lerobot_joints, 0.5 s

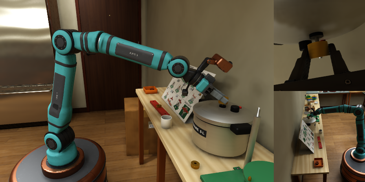R joints -28 11 95 0 18 -1, 843 412 208, 73 39 -56, -47 88 0, 35. Camera 1087 -311 464, -69 66 -31, 69 72 -1
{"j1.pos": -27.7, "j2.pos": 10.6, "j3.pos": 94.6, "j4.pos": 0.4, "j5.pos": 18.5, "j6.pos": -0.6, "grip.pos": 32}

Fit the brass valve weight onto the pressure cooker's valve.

{"j1.pos": -27.7, "j2.pos": 10.7, "j3.pos": 95.6, "j4.pos": 0.5, "j5.pos": 17.3, "j6.pos": -0.7, "grip.pos": 44}
